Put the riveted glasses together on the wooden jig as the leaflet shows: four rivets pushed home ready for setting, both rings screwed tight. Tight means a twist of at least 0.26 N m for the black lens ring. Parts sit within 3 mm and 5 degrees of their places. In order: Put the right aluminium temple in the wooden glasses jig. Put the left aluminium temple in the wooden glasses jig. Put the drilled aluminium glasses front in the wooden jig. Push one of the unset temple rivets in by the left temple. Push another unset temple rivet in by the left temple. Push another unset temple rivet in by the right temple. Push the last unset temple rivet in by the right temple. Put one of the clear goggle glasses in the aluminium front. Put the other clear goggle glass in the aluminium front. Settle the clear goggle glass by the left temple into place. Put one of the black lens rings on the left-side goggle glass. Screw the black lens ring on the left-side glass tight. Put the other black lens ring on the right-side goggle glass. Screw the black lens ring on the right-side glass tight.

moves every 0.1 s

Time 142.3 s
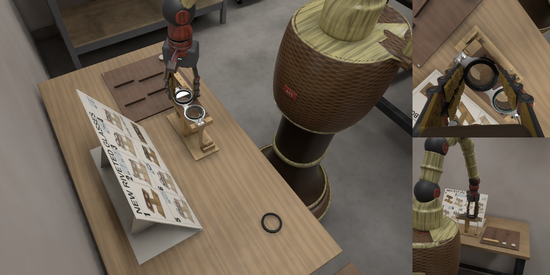C554 R483674421500600500598500481063e540518439

hold
R501499500500496500500
R501499500500478500500
R501498500500458500500
R501498500500447500500
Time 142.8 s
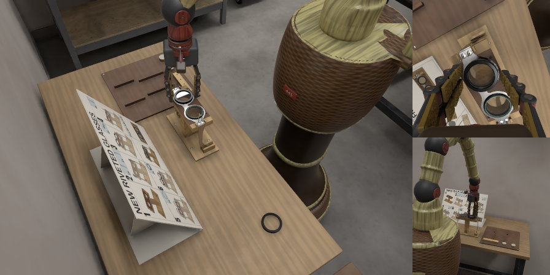C554 R483674421500600500598500520065e540518439

R501498500501445501500
R501499501501444501500
R501498501500444500500
R501498501500445500500
R501498500500445500500
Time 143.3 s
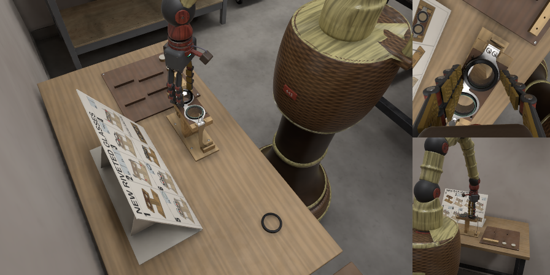C554 R483673421500600500538500593065e540518439

R501499500501444500500
R501499500501448500485
R501499501500466501500
R502499501
R502498501500498500500
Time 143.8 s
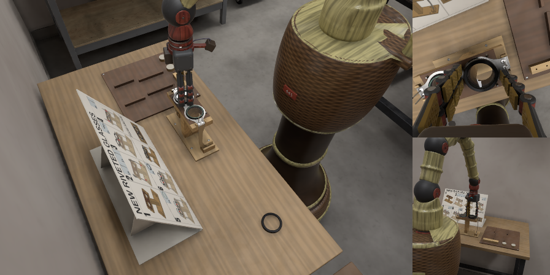C554 R483674421500600500479500598061e540518439

R501498500
hold
hold
hold
R501498501500504500500
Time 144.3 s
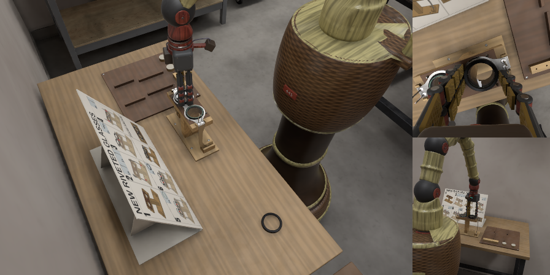C554 R483674421500600500479500598058e540518439

R501498501500522500500
R501498500500542500500
R501499500500553500500
R501499500499556500500
R501499500499556500500
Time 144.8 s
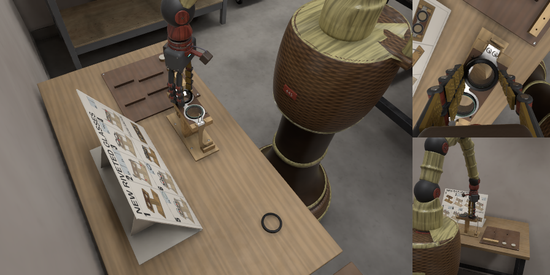C554 R483673421500600500554500584058e540518439

R501499500499556500500
R501499500499555500500
R501499501499555500500
R501499501500556500500
R501499501500553500500
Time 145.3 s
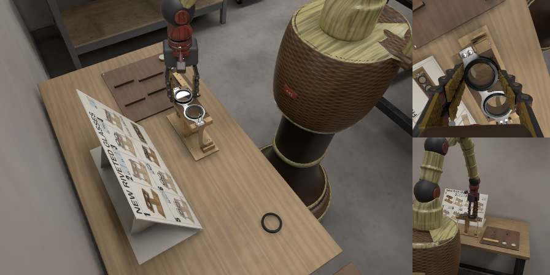C554 R483674421500600500600500502058e540518439

R502499500500534500500
hold
hold
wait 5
R502498501500501500510
R502498501500501500507
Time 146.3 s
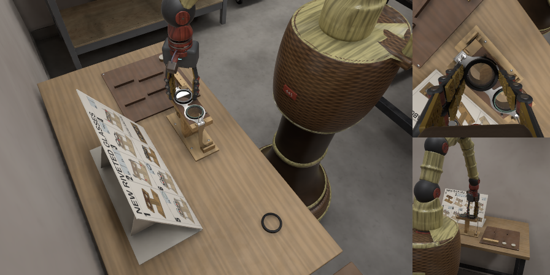C554 R483674421500600500598500482058e540518439

hold
hold
hold
hold
hold
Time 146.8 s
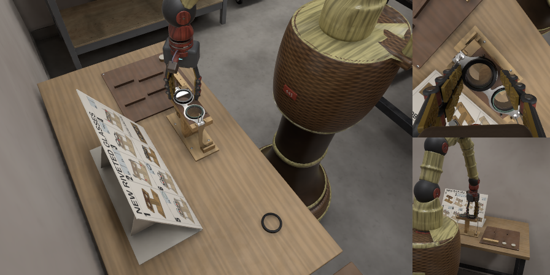C554 R484674421500600500598500481065e540518439

hold
R500499500500488500500
R501499500500467500500
R501498500500451500500
R501498501500445500500
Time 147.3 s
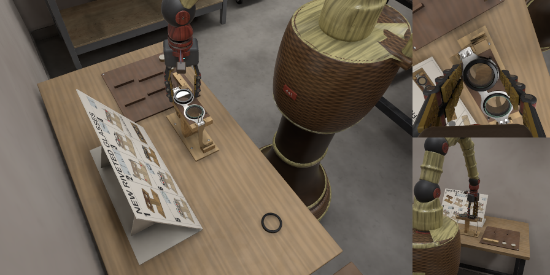C554 R483674421500600500598500520065e540518439

R501499500500444500500
R501499501500444500500
R501498500500445500500
R501498501500445501500
R501499501500444501500
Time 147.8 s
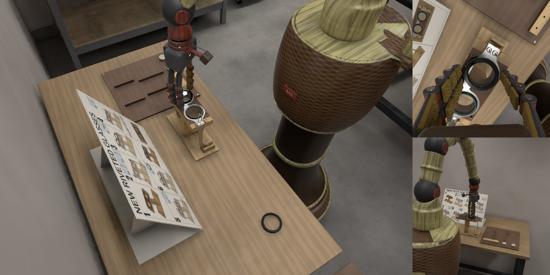C554 R483673421500600500538500593065e540518439

R502499501501444500500
R500498500501456501485
R501499500500477500500
hold
hold
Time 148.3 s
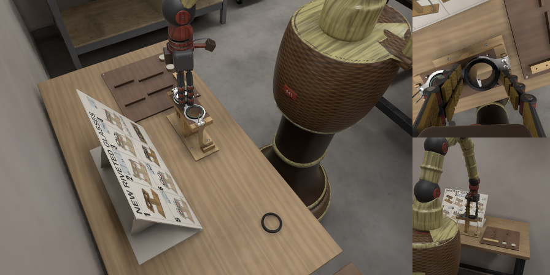C554 R483674421500600500478500598064e540518439

hold
hold
hold
hold
hold
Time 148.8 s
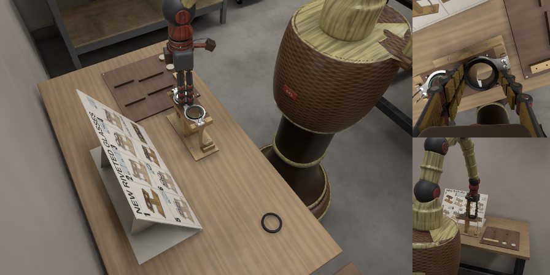C554 R484674421500600500479500598058e540518439

hold
R501499501500512500500
R501499501500533500500
R501499501500549500500
R501499500500555500500
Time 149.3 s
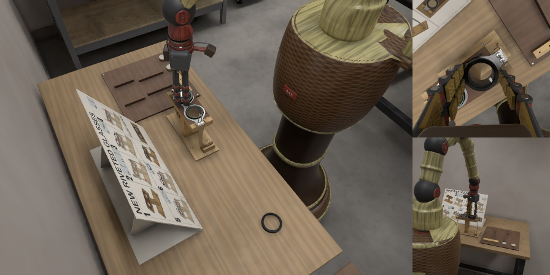C554 R483673421500600500518500598058e540518439

R502499500499555500500
R502499500499555500500
R502499500499556500500
R501499500499556500500
R501499501499556500500
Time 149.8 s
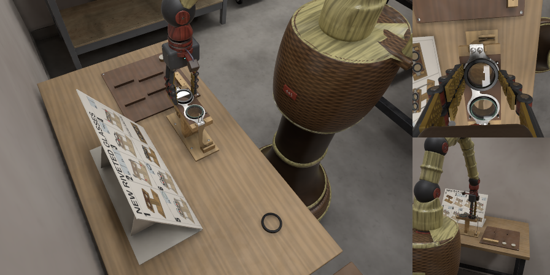C554 R483674421500600500592500540058e540518439

R502499501499556500500
R502499501499544500510
R502499501500523500507
hold
hold
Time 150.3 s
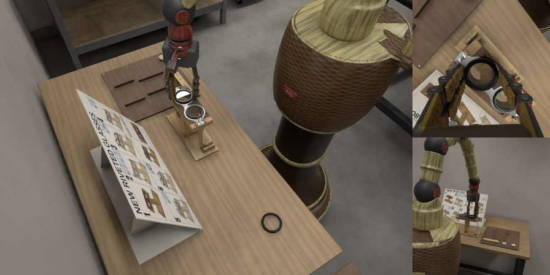C554 R483674421500600500598500481058e541518439

hold
hold
R501498501500487500500
R501498501500467500500
R501498500501451500500
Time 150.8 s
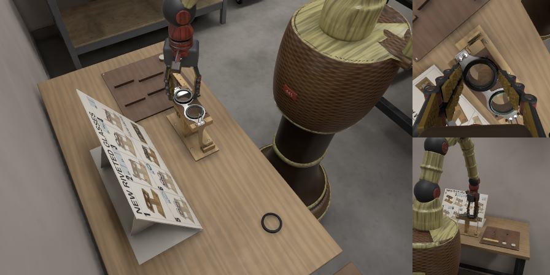C554 R484674421500600500600500501065e541518439

R501498500501445500500
R500498500501444500500
R500498500500444500500
R501498500500444500500
R502498501500445500500
